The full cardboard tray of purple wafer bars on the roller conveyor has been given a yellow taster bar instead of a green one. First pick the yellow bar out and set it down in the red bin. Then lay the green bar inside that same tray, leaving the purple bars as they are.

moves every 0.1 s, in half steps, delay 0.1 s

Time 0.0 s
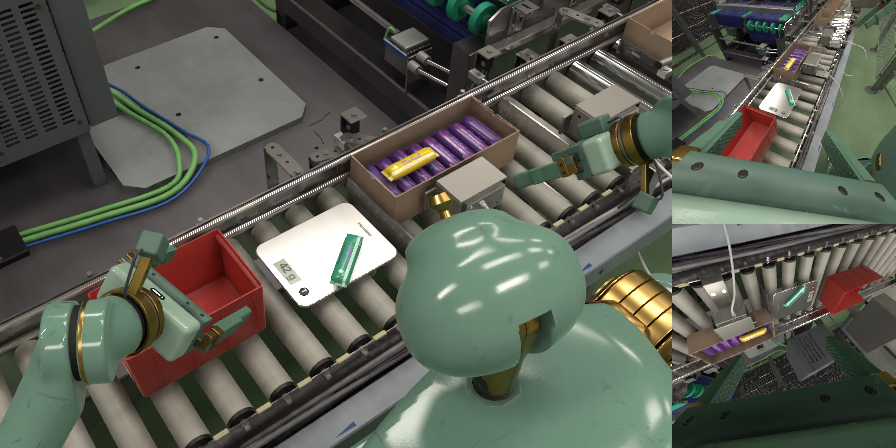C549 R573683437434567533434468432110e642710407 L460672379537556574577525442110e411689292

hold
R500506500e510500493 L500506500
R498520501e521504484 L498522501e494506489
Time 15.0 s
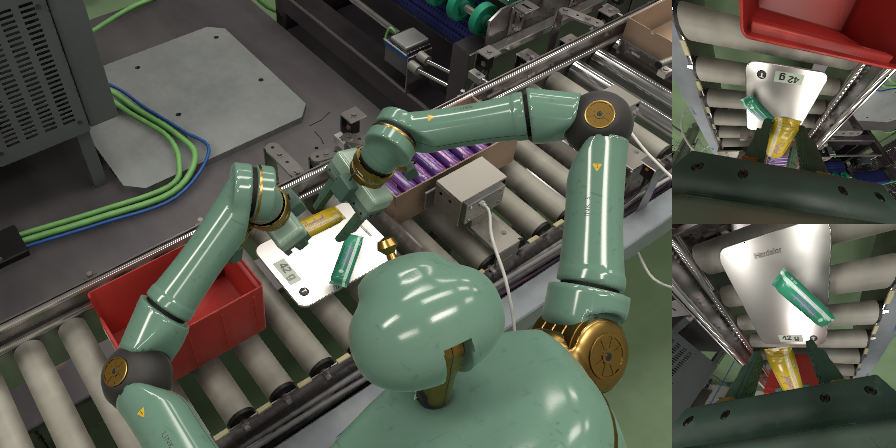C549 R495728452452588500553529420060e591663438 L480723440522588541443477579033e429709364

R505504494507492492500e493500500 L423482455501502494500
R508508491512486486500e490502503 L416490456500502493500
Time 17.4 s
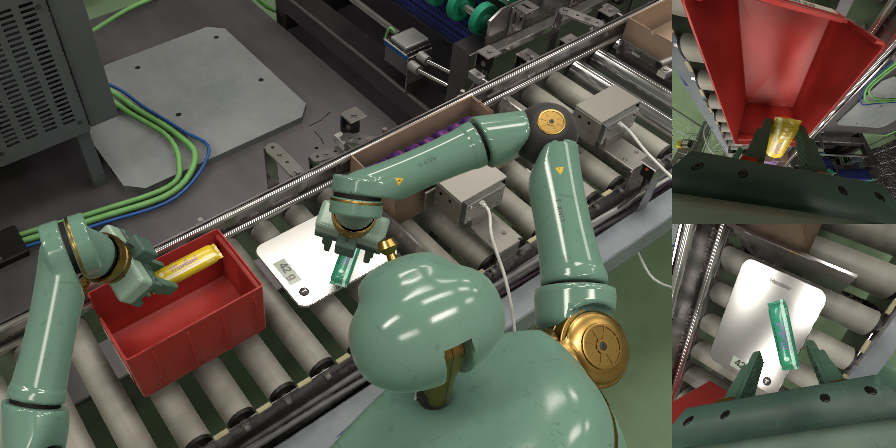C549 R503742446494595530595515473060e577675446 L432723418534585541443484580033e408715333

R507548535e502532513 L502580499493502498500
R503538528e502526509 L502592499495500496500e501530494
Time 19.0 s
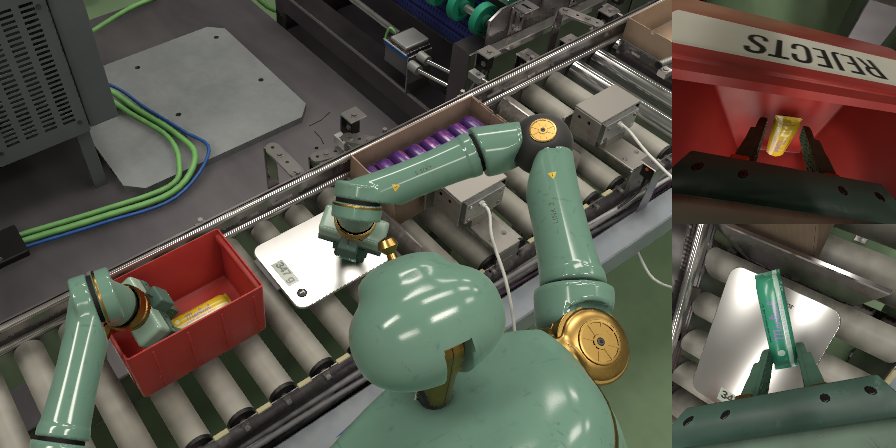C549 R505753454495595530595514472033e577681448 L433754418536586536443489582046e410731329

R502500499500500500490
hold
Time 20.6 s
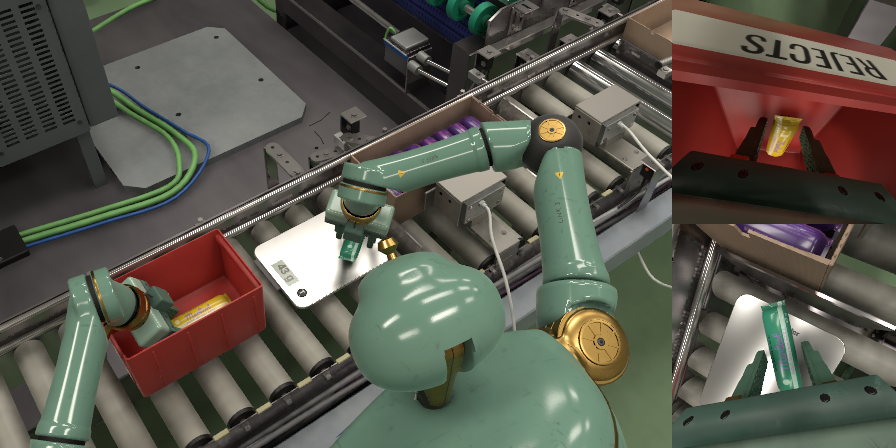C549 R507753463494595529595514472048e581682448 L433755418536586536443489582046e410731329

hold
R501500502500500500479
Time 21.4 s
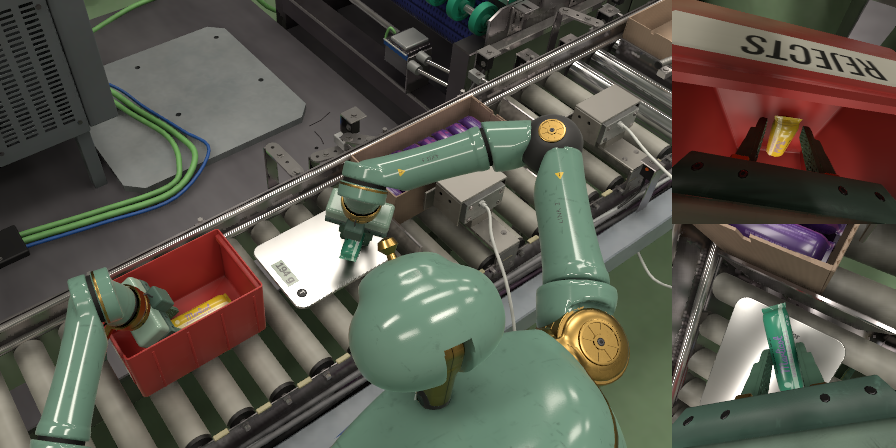C549 R508753464495595529595514472033e581682448 L433755418536586536443489582046e410731329

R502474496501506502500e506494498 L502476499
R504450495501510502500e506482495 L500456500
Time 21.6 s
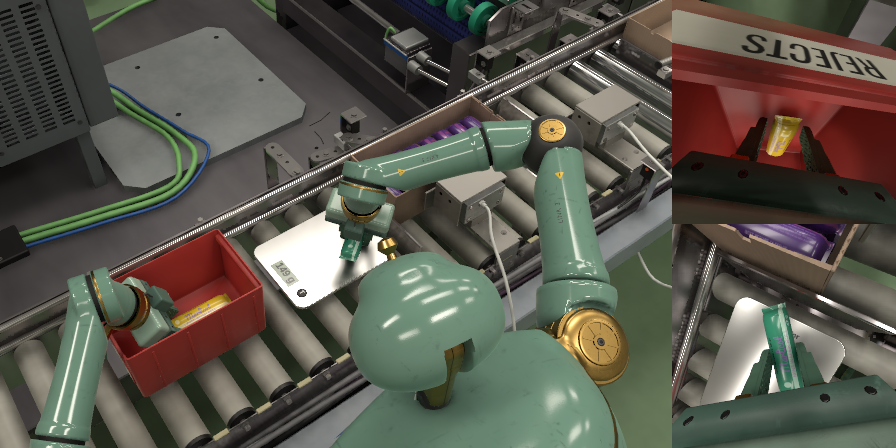C549 R508752464495595529595514471033e581682448 L433754418536586536443489582046e410731330

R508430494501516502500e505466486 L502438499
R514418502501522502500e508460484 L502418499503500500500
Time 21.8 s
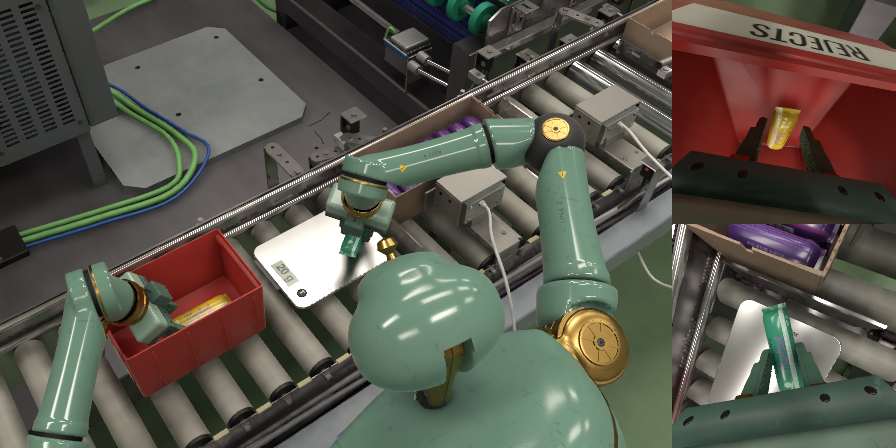C549 R508748463495595530594515468033e582680448 L433750418536586536443489582046e410729330

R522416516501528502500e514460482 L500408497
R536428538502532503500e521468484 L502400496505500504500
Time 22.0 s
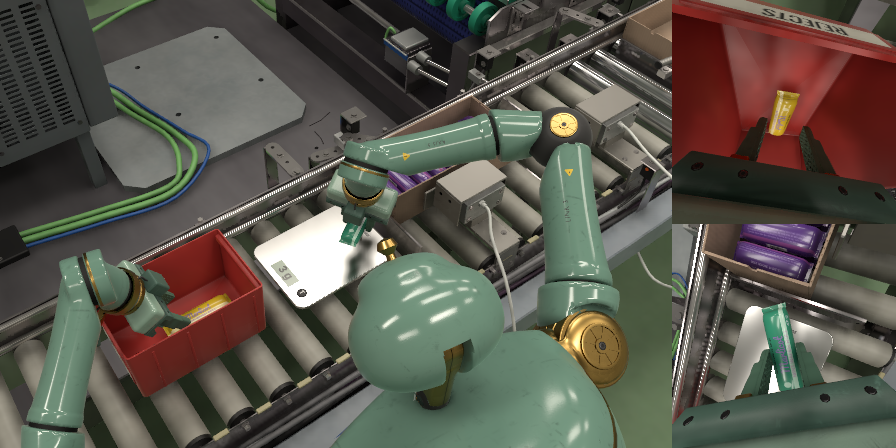C549 R509739463497595531591516461033e583676446 L433742418536586537443489581046e409725332

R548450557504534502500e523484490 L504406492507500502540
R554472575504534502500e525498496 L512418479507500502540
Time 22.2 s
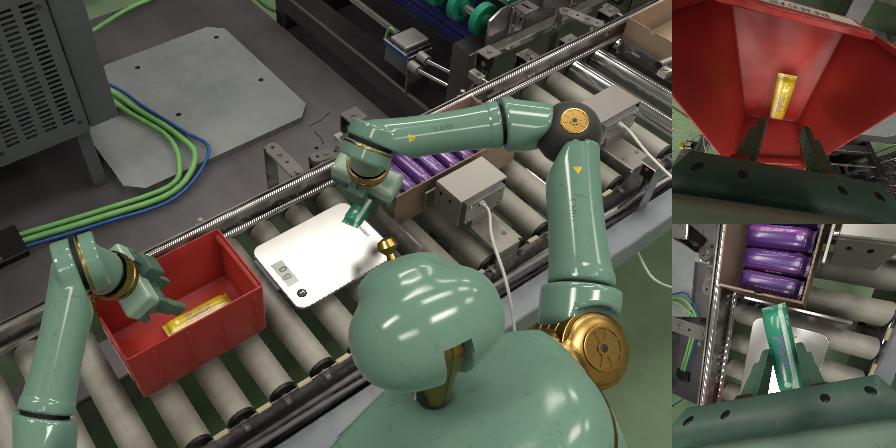C549 R513731467499595531585517451033e585672444 L433731418535586538443487581046e408719333

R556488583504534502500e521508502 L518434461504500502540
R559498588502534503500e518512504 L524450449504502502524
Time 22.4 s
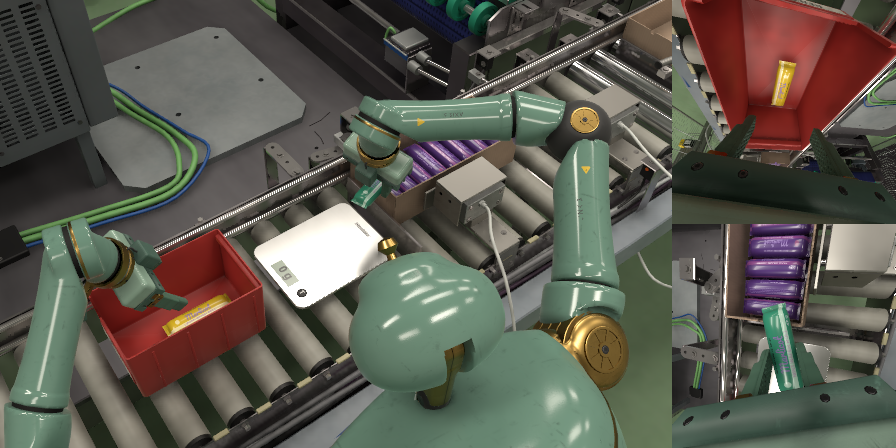C549 R520728477503595532576518438033e590673444 L434720415534585541443484581099e407713332

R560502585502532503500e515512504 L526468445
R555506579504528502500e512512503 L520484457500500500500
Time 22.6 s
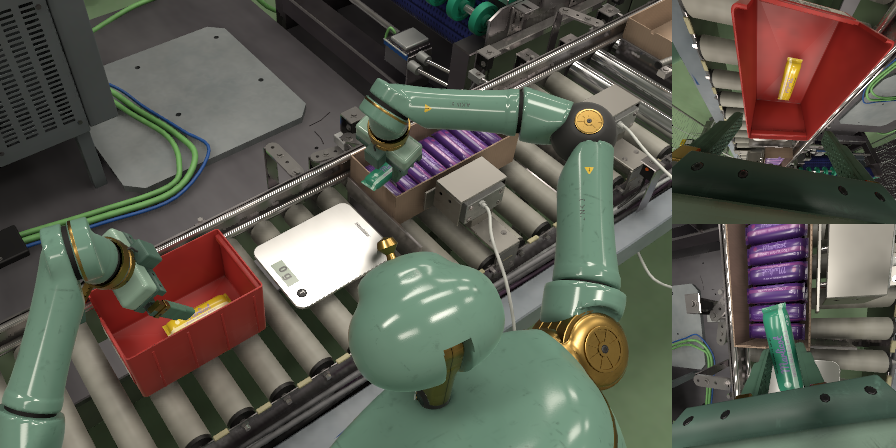C549 R524727484506595532570519431033e590673444 L436716411533585542444482581110e406712330

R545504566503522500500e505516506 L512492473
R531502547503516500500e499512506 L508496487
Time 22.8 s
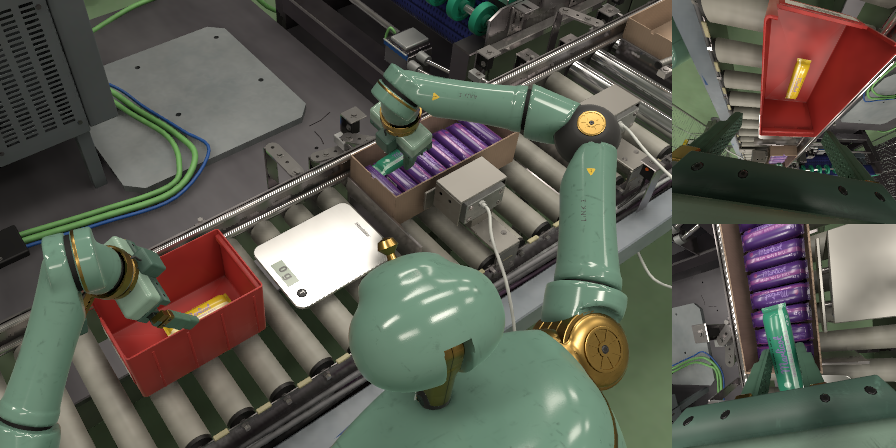C549 R532728495509594532560520423033e592675445 L439714405533584542444482581110e405712327

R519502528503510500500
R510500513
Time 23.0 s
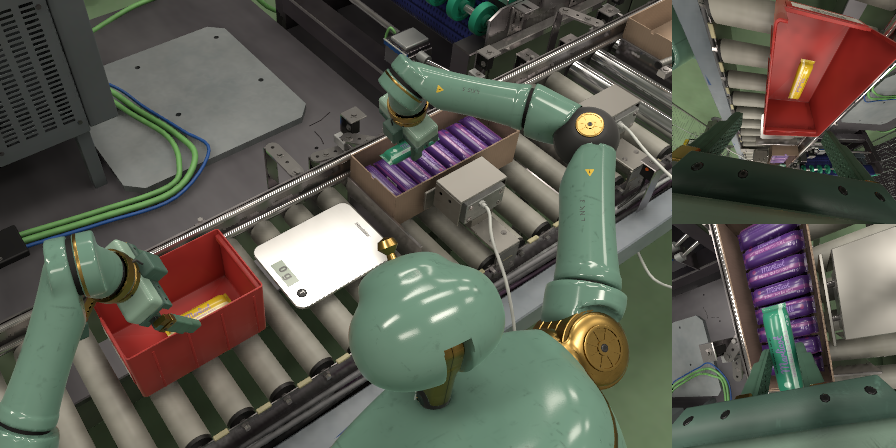C549 R534728499510594532556521420033e592676445 L439714404533584542444482581110e405712326

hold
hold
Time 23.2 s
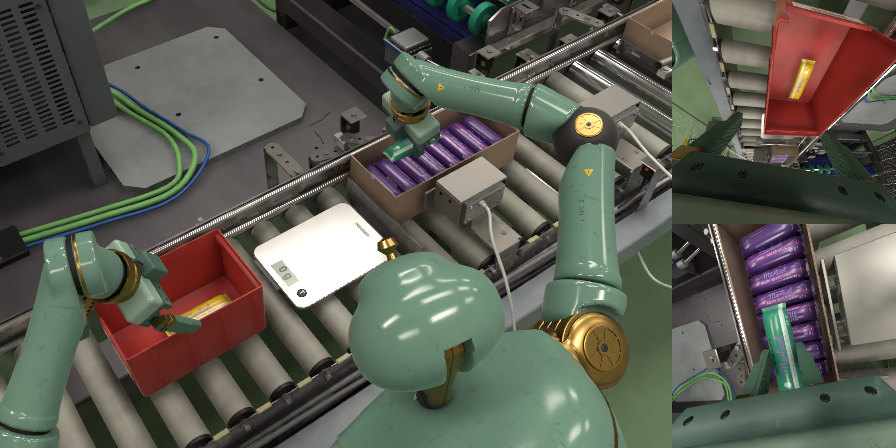C549 R535729500511594532555521419033e592676445 L439714404533584542444482581110e405712326

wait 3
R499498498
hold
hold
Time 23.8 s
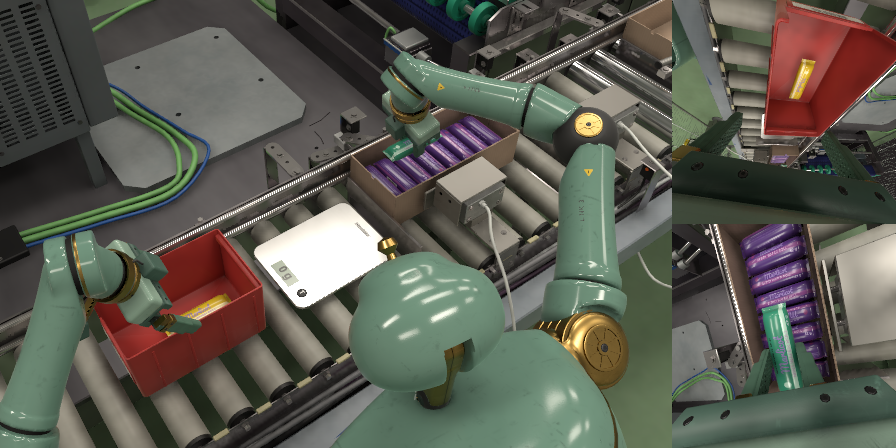C549 R535729500511594532555521419033e592676445 L439714404533585542444482581110e405712326

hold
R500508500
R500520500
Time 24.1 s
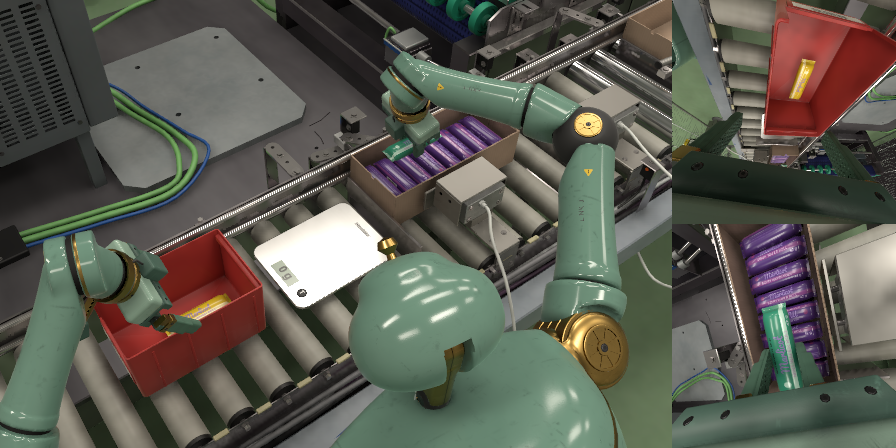C549 R535729500511594532555521419033e592676445 L439714404533585542444482581110e405712326

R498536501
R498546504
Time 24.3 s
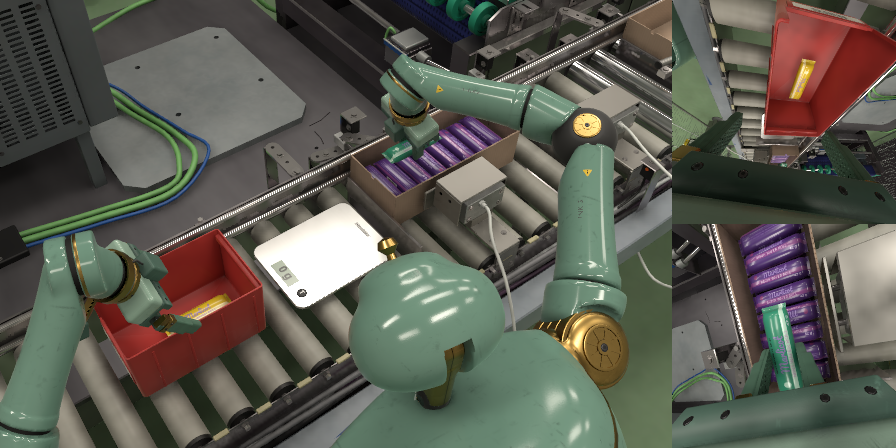C549 R535732501511594532555521419033e592678446 L439714404533585542444482581110e405712326

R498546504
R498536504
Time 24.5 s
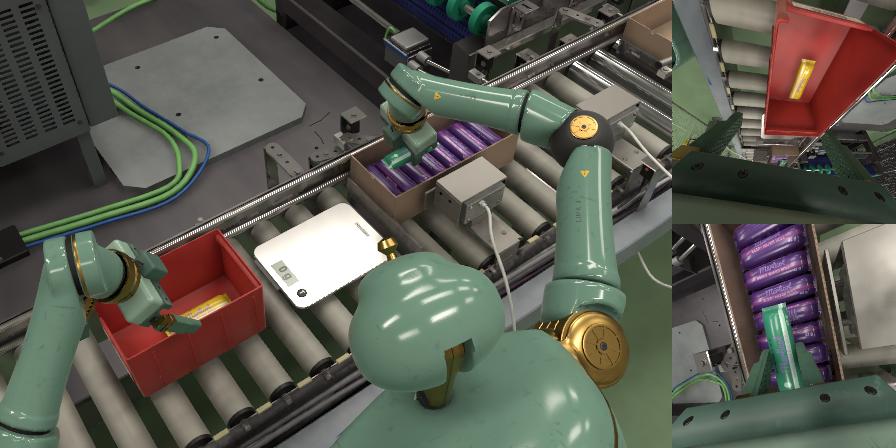C549 R535737501511594532555521419033e591680447 L439714404533585542444482581110e405712326

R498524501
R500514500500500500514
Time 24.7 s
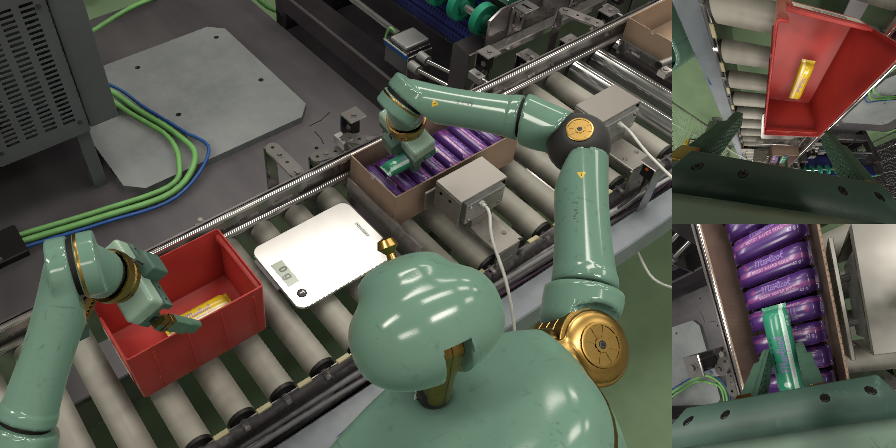C549 R534741502511594532555521419033e591681447 L439714404533585542444482581110e405712326

R502508499500500500513
hold
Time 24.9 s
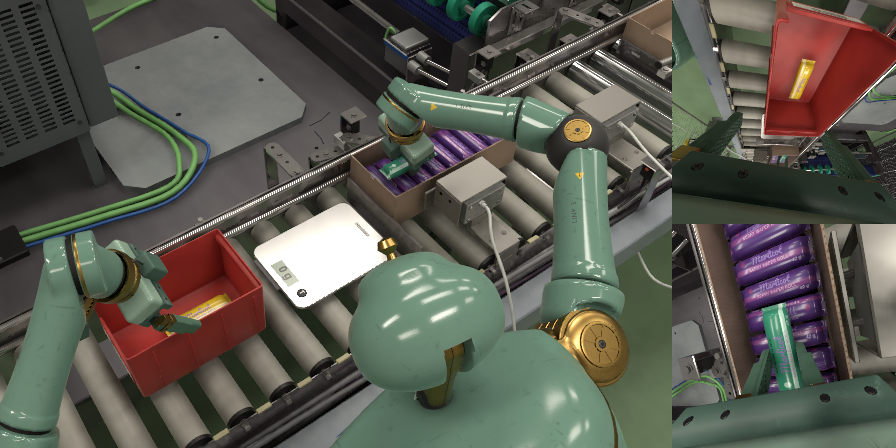C549 R534742502511594532555521419035e591682447 L439714404533585542444482581110e405712326

hold
hold
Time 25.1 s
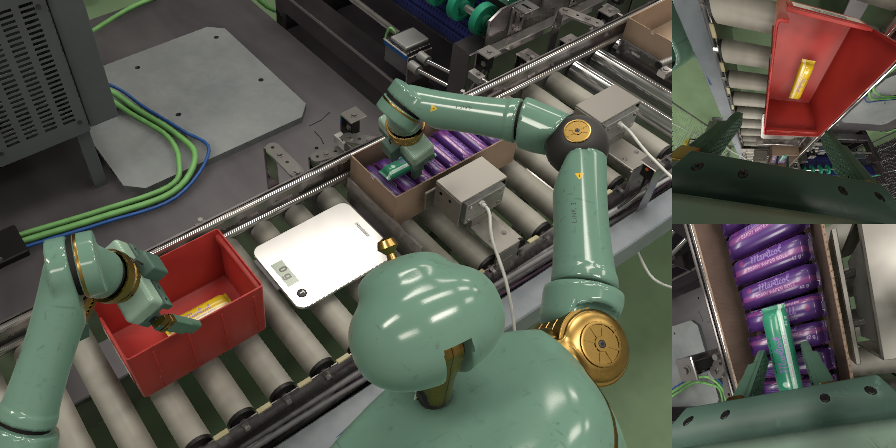C549 R534743502511594532555521419046e591682447 L439714404533585542444482581110e405712326

hold
R500486497
R502472496
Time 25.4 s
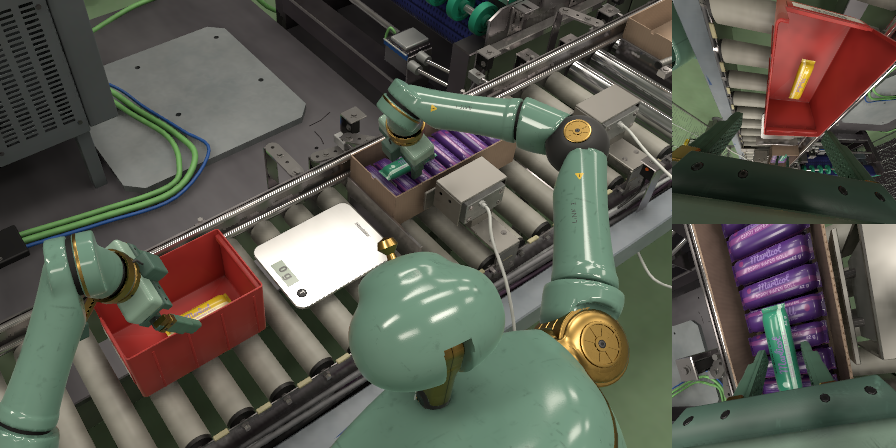C549 R534742502511594532555521419046e591682447 L439714404533585542444482581110e405712326

R506450491e508480491
R509430486501500502540e513472488
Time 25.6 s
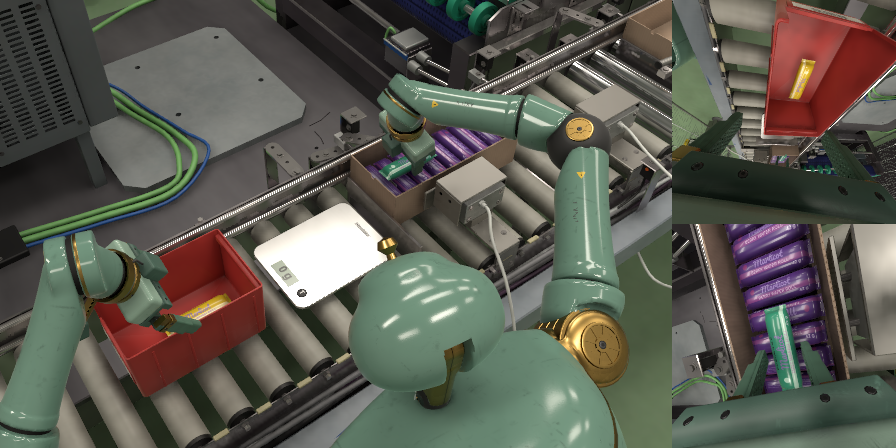C549 R535739501511594532555521419046e591681447 L439714404533585542444482581110e405712326

R519418473504502502540e528466481
R529414458506502501540e541462474
